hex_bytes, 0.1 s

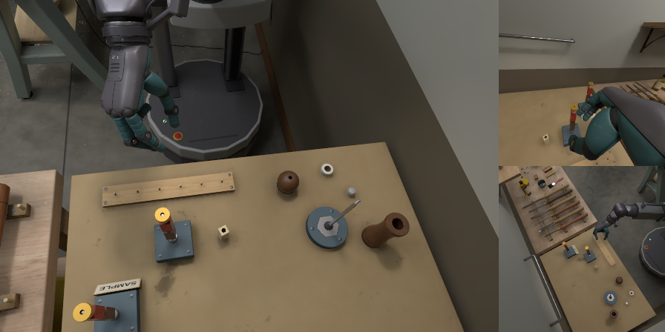R -89 443 273, 45 87 -21, -43 0 -90, 36, tips 15 22 122, 23 73 123, 6 73 123, -9 32 78, -18 32 70. Base. Camera 1616, 10 89 44, 99 -11 0

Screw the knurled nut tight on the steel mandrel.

done
